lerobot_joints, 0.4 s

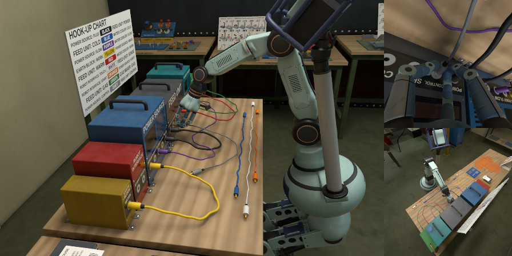R joints 9 2 108 22 36 -111, 517 -26 80, 42 13 -90, 1 99 14, 9, tips 0 -27 145, 5 1 147, -5 1 147. Torso joints 82. Base. Camera 200 1225 719, 19 -87 -46, -98 -18 -5
{"j1.pos": 8.6, "j2.pos": 1.6, "j3.pos": 107.6, "j4.pos": 21.7, "j5.pos": 36.1, "j6.pos": -110.8, "grip.pos": 6, "thumb_x.pos": 0.0, "thumb_y.pos": -26.9, "thumb_z.pos": 145.4, "index_x.pos": 5.1, "index_y.pos": 1.4, "index_z.pos": 146.5, "middle_x.pos": -4.6, "middle_y.pos": 1.1, "middle_z.pos": 146.7, "t1.pos": 81.8, "forward.pos": 0.0, "left.pos": 0.0, "turn_left.pos": 0.0}

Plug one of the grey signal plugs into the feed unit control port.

{"j1.pos": 8.4, "j2.pos": 3.2, "j3.pos": 105.4, "j4.pos": 21.2, "j5.pos": 36.5, "j6.pos": -110.2, "grip.pos": 21, "thumb_x.pos": 0.0, "thumb_y.pos": 0.0, "thumb_z.pos": 131.4, "index_x.pos": -29.8, "index_y.pos": -16.6, "index_z.pos": 112.6, "middle_x.pos": 30.5, "middle_y.pos": -16.9, "middle_z.pos": 112.7, "t1.pos": 81.8, "forward.pos": 0.0, "left.pos": -0.1, "turn_left.pos": 0.0}
